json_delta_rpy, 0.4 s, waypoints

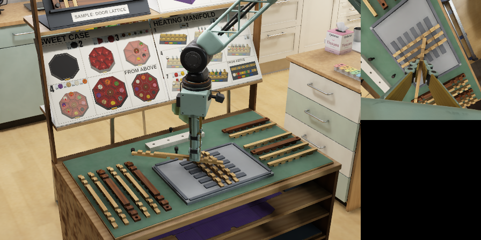R 629 553 89, 0 1 -100, -76 65 0, 11. Base. Camera -620 1306 950, 78 -44 -45, -49 -87 0

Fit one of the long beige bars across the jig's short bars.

{"arm": {"position": {"x": 23.3, "y": -70.7, "z": -0.9}, "rotation": {"roll": -0.7, "pitch": 0.2, "yaw": 25.1}, "grip": 0.00}}
